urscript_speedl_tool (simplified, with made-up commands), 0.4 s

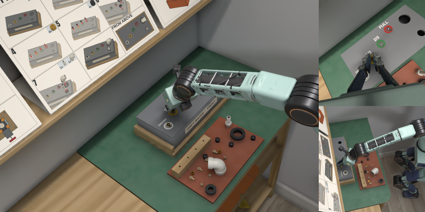R -45 950 917, -22 85 47, 90 0 43, 10. Base. Camera 1871, -7 71 70, 100 10 0

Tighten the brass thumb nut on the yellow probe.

speedl(in_tool([-0.002, -0.001, -0.003, -0.45, 0.01, 0.69]), a=5)
rq_move(217)
set_base([0.000, 0.000, 0.000])
